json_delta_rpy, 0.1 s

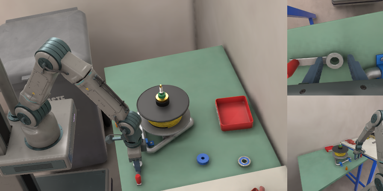R 454 -206 20, 0 0 -100, -2 100 0, 49. Camera 591 -1305 1379, -5 73 -68, 99 -5 -12

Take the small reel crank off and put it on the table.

{"arm": {"grip": 0.47}}
